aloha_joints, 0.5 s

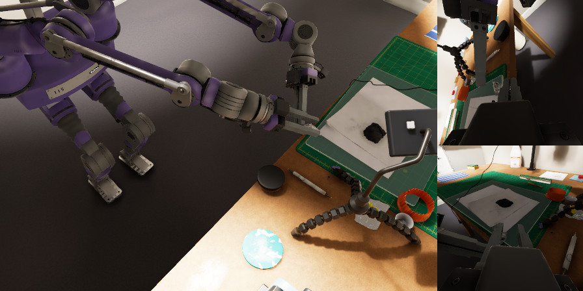R joints -22 61 89 47 23 -50, 776 232 62, 68 61 -41, 62 -78 -12, 28. L joints 20 56 98 65 70 -143, 725 256 22, 53 -68 -50, -72 -6 -69, 1. Torso joints 161. Camera 978 -349 762, -40 43 -81, 74 67 0
[0.352, 0.981, 1.705, 1.143, 1.213, -2.503, 0.02, -0.377, 1.073, 1.556, 0.825, 0.401, -0.869, 0.34, 0.161]

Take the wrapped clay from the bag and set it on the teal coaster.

[0.352, 0.981, 1.705, 1.143, 1.214, -2.504, 0.00, -0.411, 1.072, 1.591, 0.699, 0.313, -0.782, 0.13, 0.161]
